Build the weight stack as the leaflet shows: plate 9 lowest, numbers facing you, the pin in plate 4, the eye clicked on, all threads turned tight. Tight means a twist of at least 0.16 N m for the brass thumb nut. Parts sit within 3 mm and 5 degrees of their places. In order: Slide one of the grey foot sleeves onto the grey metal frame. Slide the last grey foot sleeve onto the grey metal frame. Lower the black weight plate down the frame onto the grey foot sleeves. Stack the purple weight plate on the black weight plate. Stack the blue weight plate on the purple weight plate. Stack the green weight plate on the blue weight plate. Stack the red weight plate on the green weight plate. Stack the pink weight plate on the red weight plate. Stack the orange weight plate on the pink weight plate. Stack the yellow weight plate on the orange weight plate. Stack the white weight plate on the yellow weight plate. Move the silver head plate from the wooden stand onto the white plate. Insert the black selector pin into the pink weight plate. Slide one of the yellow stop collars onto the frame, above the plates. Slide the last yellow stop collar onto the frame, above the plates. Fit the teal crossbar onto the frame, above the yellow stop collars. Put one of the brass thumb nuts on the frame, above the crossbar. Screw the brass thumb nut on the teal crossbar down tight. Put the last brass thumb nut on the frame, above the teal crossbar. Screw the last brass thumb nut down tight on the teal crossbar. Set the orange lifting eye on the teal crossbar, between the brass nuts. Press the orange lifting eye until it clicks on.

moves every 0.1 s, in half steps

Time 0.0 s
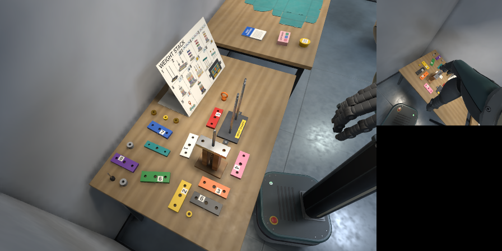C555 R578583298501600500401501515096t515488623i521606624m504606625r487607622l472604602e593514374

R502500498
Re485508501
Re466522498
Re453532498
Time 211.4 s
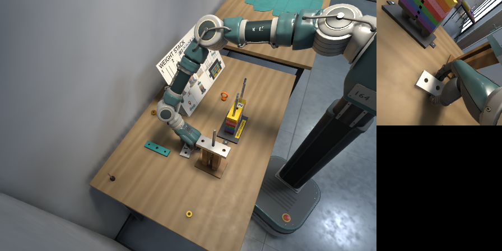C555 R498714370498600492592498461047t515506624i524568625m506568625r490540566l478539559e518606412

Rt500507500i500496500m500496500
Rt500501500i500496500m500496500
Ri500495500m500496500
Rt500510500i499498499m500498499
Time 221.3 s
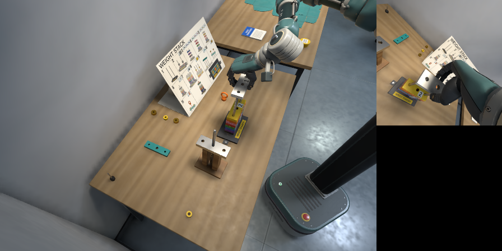C555 R544647394507599512410502543038t516512625i523565625m505564625r490541558l479538554e592590455

R502498498
hold
hold
hold
R502508498
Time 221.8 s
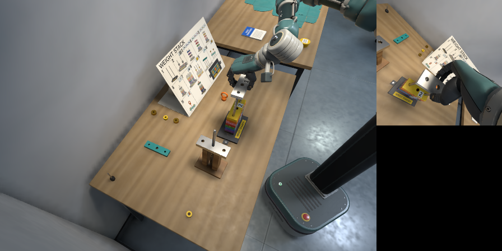C555 R544648394507599512410502543038t516512625i523565625m505564625r490541558l479538554e592590455

R502526498
R502552498
R502574498
R504584499
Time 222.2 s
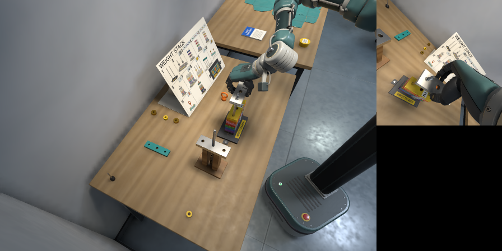C555 R544659394507599512410502543038t516512625i523565625m505564625r490541558l479538554e590593454

R504584499
R502572498
R502558498
R504536499
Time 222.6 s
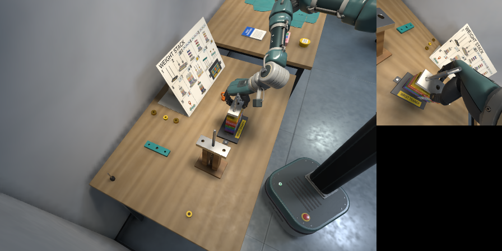C555 R544676394507599512410502543038t516512625i523565625m505564625r490541558l479538554e588598451

R504520499
R502506498
hold
hold
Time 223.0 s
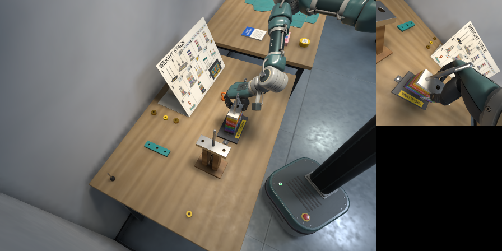C555 R544679394507599512410501543038t516512625i523565625m505564625r490541558l479538554e588599451

Rt499508499i500502499m500503499
Rt497484499i500506500m500506499
Ri500506499m501506498
Rt497484499i500508500m501507500
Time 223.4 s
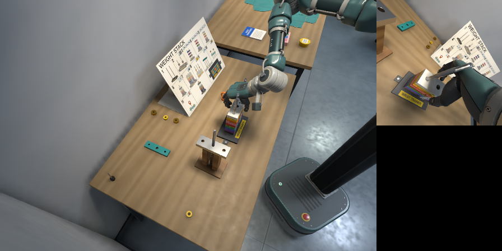C555 R544679394507599512410502543057t513498624i523571625m505570623r490541558l479538554e588599451

R502502500i499504500m500504501
Rt499499500i499501501m499501502
R504500499t500504500
Rt500505500i499498500
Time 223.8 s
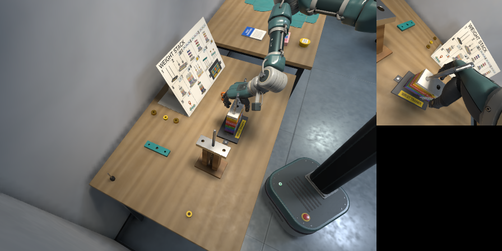C555 R544679394507599512410502543061t512497624i522573625m505573625r490541558l479538554e588599451

Rt500504500
R502498498m499500500
Rt500501500
hold
R502496498t500501500
R502486498
R502472498
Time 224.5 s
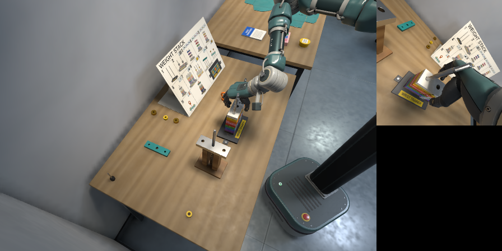C555 R544678394507599512410502543057t512501624i521572625m504573625r490541558l479538554e588598451

R502448498
R502424498
R502402498
R502392498
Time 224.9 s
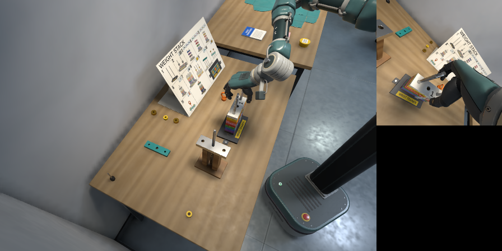C555 R544662394507599512410502543057t512501624i521572625m504573625r490541558l479538554e590594454

R502398498
R502412498
R502430498
R502446498
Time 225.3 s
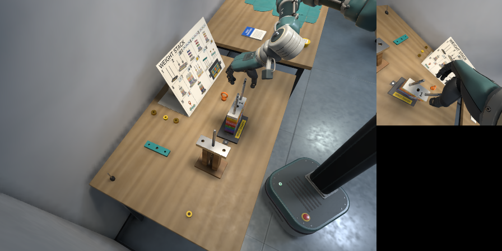C555 R544643394507599512410502543057t512501624i521572625m504573625r490541558l479538554e592590455

R504464499
R502476498
hold
R502496498
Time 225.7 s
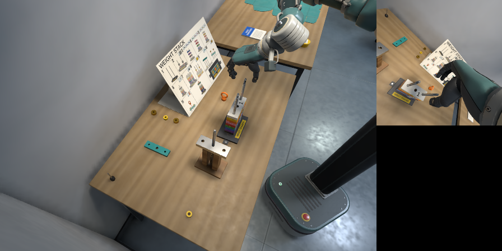C555 R544638394507599512410502543057t512501624i521572625m504573625r490541558l479538554e592589455

hold
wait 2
R499500496498498502500
R494502490498494502500
R487502487495490503500e500492502
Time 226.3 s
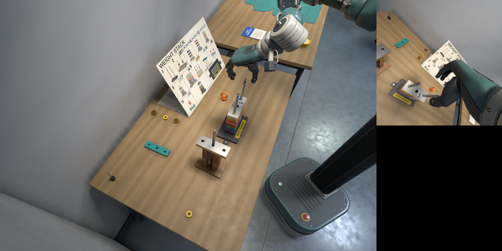C555 R542638393507599511408502540057t512501624i521572625m504573625r490541558l479538554e592589455

R480502481495488505500
R472502477495486505500
R465504474492480507500
R460504469492476510500
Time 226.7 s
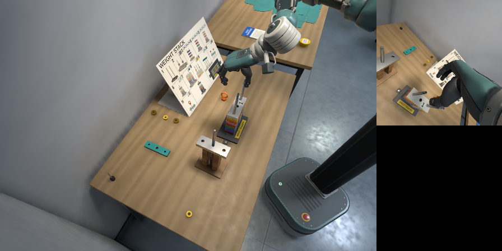C555 R535639387501600506404500528057t512501624i521572625m504573625r490541558l479538554e591589455

R456502466493474513500
R451498462493470515500
R446496459492466517500e495496497
R444496457494462519500e495494497
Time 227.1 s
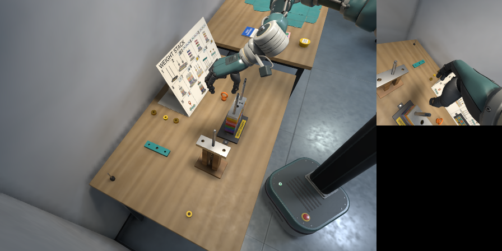C555 R522639379490599500401490504057t512501624i521572625m504573625r490541558l479538554e589589453

R442492456497460522500e493496496
R442490456498458526500
R443486454500454529500
R447486453501452531500
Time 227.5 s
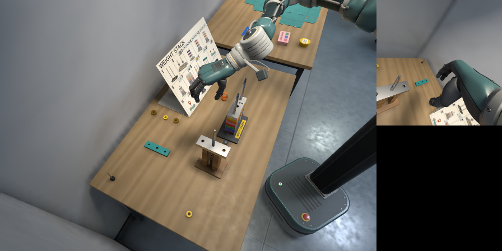C555 R509637369473596493408472472057t512501624i521572625m504573625r490541558l479538554e587589451

R449482454504450536500e491500494
R454482457508448539500e490496492
R462480457509448541500e490496492
R470482459511446541500
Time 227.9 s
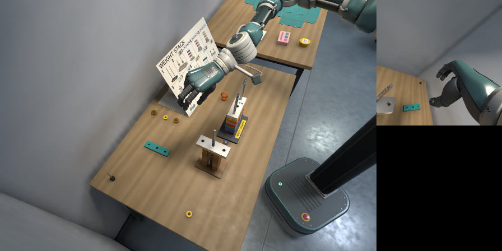C555 R498633359452586483437452439057t512501624i521572625m504573625r490541558l479538554e584589449

R478484462513446544500
R485488464512446546500
R495492468515446544500
R504492472515446544500
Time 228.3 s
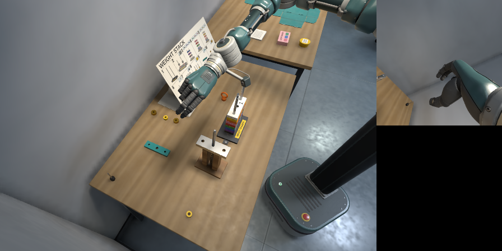C555 R494631351435569468484447417057t512501624i521572625m504573625r490541558l479538554e581589446

R514494474515446544500
R521502480515446542500
R525504487513448542500e488502487
R530510492512448539500e485498484
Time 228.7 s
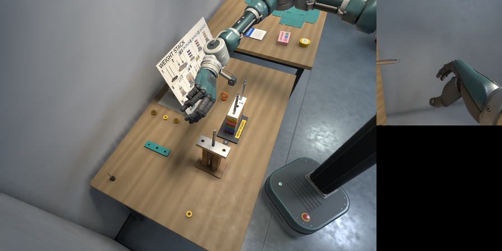C555 R498631347433552447534459415057t512501624i521572625m504573625r490541558l479538554e579589444

R535512500511450535500e485496484
R538512504509452533500e488498487
R541514509510452531500e490502488
R540514513508454526500e490500488
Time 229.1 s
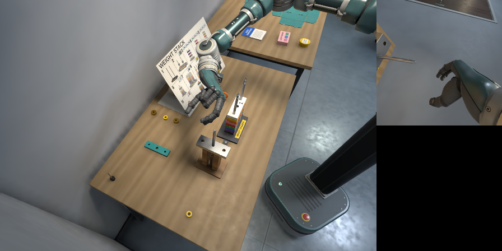C555 R506633348444541428571478433057t512501624i521572625m504573625r490541558l479538554e577589442

R539516519507458522500e488494487
R536514520506462520500
R534510520504464517500
R532508521503468515500
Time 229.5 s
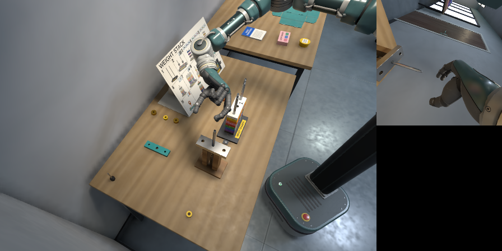C555 R514636352461536415589492455057t512501624i521572625m504573625r490541558l479538554e575588440

R528508521502472511500
R526508520502476509500e492496490
R523506517503480507500e490492490
R517502514501484504500
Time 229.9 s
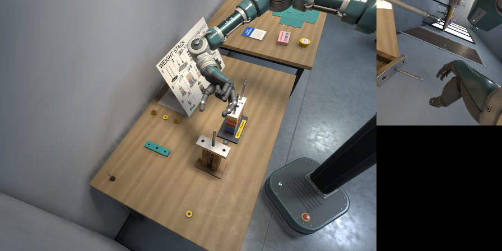C555 R519638357474535410596498471057t512501624i521572625m504573625r490541558l479538554e574587438

R512500509499488504500
R509500504500492502500
hold
hold
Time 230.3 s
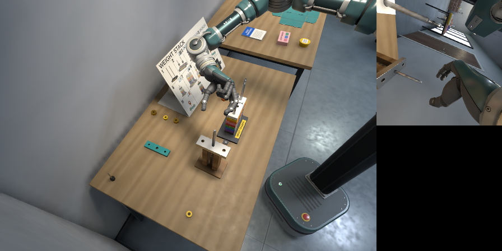C555 R520638357478535409597499476057t512501624i521572625m504573625r490541558l479538554e574587438

R504508501
R504518501
R502526498
R502530498
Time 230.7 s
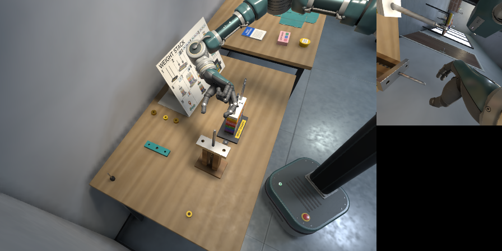C555 R520643358478535409597499476057t512501624i521572625m504573625r490541558l479538554e573589437

R504532499
R504530499502500502500
R504526499
R502518498
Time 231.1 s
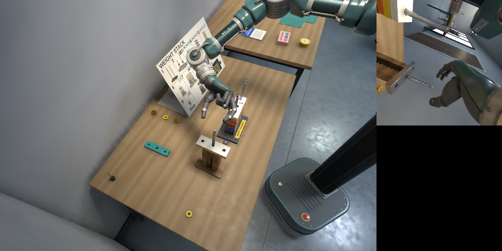C555 R521649358478535409597499476057t512501624i521572625m504573625r490541558l479538554e572591435

R502508498500502500500
hold
R504498501
hold
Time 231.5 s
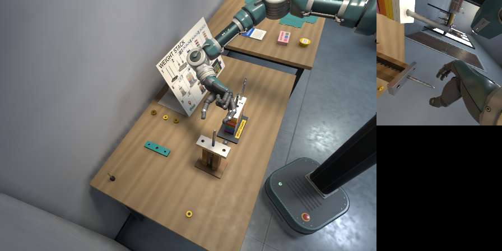C555 R520650358477535409597499475057t512501624i521572625m504573625r490541558l479538554e572592435

hold
hold
R503516497496500501500t503508500i503497500m503495500r500500508l500501506
R503534497489500502500t503513500
R500554490474498507500t502514500i502496500m502495500r500500506l500501504
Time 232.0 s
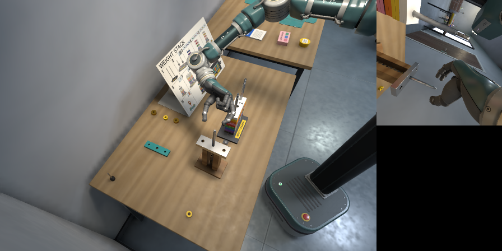C555 R520654358477531408597499475047t514508624i523570625m506569625r490540565l479538559e571595434

R498566481459498511500t501514500i500497500m500498500
R497560469459500511500t500513500
R494540462468500507500t500501500i500500501m500499500
R496516464483500504500t500506499i500495499m500496498r500500499l500501499
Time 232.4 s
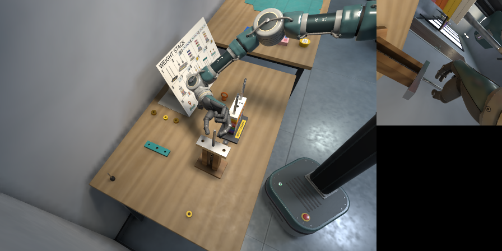C555 R519665352477503403597499477030t515522624i524567625m506567625r490540566l479539560e568611421

R500504473t500501500i500499500m500500499r499500500l500501500
R503498488t500504500m500501500r499500500
R503498497t500503500m500502501r500500501
R502498498t500509498i500496499m500496499r501500499l500500499
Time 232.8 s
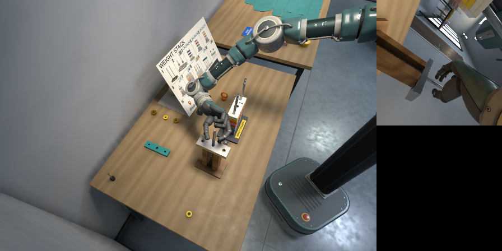C555 R518665348476501403597499476027t515525624i524566625m506566625r490540566l478540560e568613418

Rt500501500i500501500m500500501r501500500l500499500
Rt500503500i500498500m500498500r500500499
Rt500498502m500500501r500500501
Rt500502501i500496500m500495500
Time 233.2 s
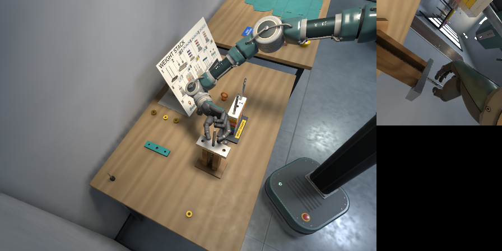C555 R518665348476501403597499476021t515528624i524564625m506564625r490540566l478539560e568613418

Rt500503500i500496500
Rt500505500i500496500m500495500
Rt500505500i500496500m500495500
Rt500504500i500495500m500495500
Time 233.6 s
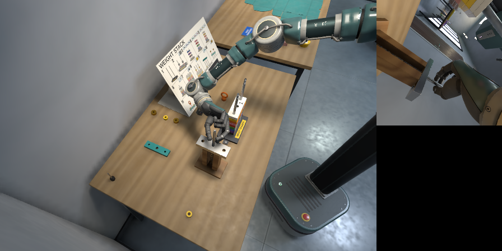C555 R518665348476501403597499476010t515534624i524558625m506558626r490540567l478539560e568613418

Rt500504500i500495500m500497500
Rt500505500i500497500m500500499
Rt500509497i499496498m499495497r500500499l501501499
Rt502520492i498490496m499489495r500500497l501501498
Rt504530485i497484493m499484492l501500497
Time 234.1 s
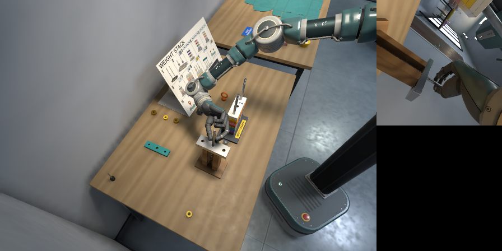C555 R518665348476501403597499476005t515536624i524556625m506556625r490540565l479539559e568613418

Rr500500497l501500497
Rt504530486i496484493m498484492r500500497
Rr500500497l500500498
Rr500500497l500500498
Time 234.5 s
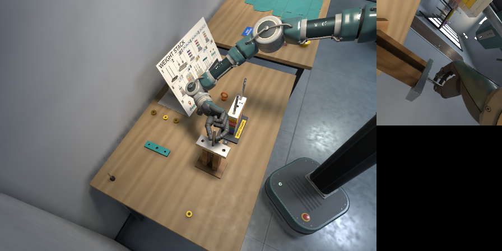C555 R518666348476501403597499476004t515537624i524555625m502555625r491540562l479539555e568613418

hold
Rr500500498l501499500
hold
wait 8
R502488498
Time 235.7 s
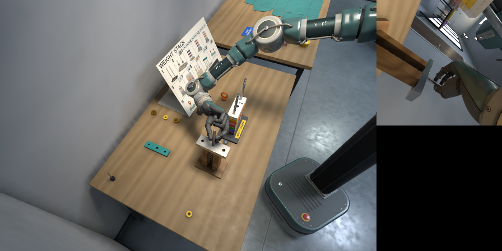C555 R518666348476501403597499476004t515537624i524555625m501555625r491540559l480538554e568613418

R504476499e495482503
R504452499e498470518
R504430499e502460529
R507410497
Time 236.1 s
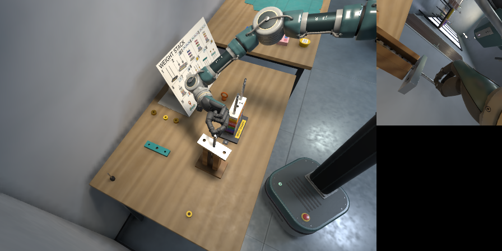C555 R518656348476501403597499476000t516547621i524553624m504543619r491540559l480538554e568606423

R505400497l500499500
R502396498
R502432498
hold
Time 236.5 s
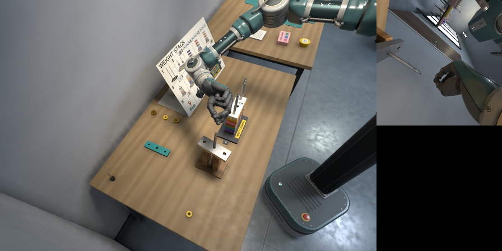C555 R518637348476501403597499476000t516549620i524553624m504543619r491540559l479538554e570597431

hold
R505508507504500499500t502508496i498494498m501500500r500500504l500501503
R509516516511500498500t499481504i501510501m502519506
R511526525524500495500t498477504i502513501m502524506l500500503
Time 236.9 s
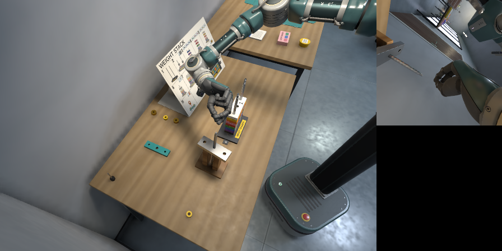C555 R518639350476505403597499476000t517547620i524556625m505547620r491540562l479538557e571596432

R510534531537500492500i501511501r499500502l500500502
R510536529539500490500i500506500r499500502
R509530525533502491500i499502500r500500502l500501501
R507522516520500494500t501499501i499500500r500500502l500501501
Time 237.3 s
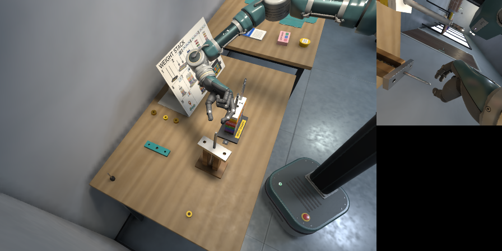C555 R520648356477531408597499475026t514527624i525567626m506567625r490540564l479538559e572593435

R506516510509500498500
hold
Rt500501500
hold
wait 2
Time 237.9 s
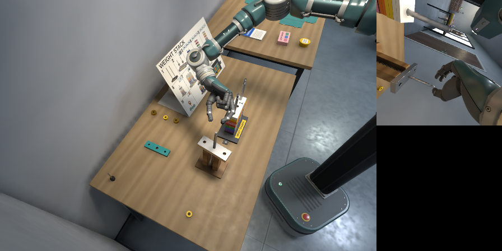C555 R520650358477535409597499475025t515527625i524567626m506567625r490540566l478539559e572593435

R504516499496500501500
R505536495489502504500
R505556485474506508500
R504564472458510513500
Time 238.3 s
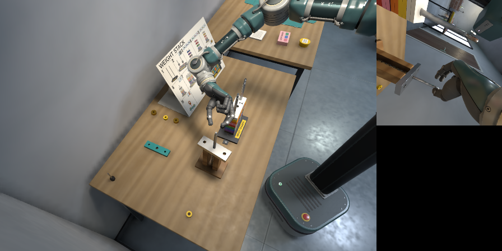C555 R520657356475525406596499474025t515527625i524567626m506567625r490540566l478539559e571599433

R502556462461510512500
R500538455471508510500
R497518458484506507500
R498506471e490512473
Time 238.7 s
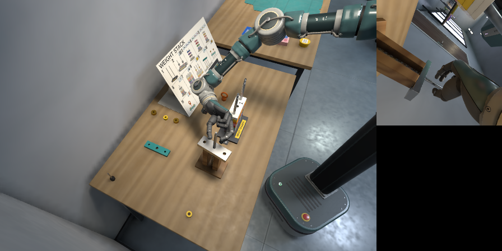C555 R520665347468501405595499468025t515527625i524567626m506567625r490540566l478539559e570611425

R499498485
hold
hold
hold
Rt500506500i500494500m500496501
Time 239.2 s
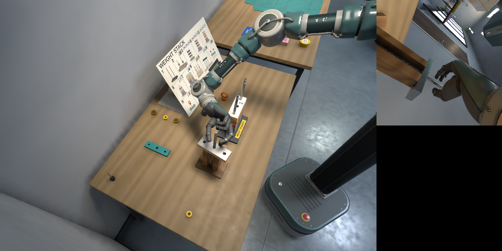C555 R519665346468501405595499468025t515527625i524566626m506567625r490540566l478539559e569611423

hold
Rt500505500i500493500m500495500
Rt500505500i500493500m500494500
Rt500505500i500493500m500494500
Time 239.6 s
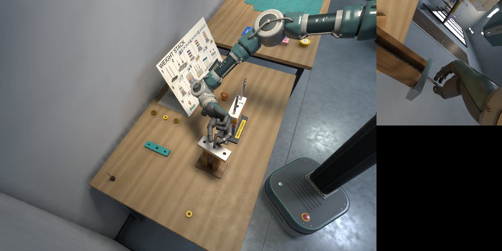C555 R519665346468501405595499468010t515534625i524558626m506560626r490540566l478539559e569611423

Rt500505500i500493500m500494500
Rt500501500i499498499m500494500
Rt500507498i498493497m500496498
Rt502519493i497488495m499492495r500501498l501500498
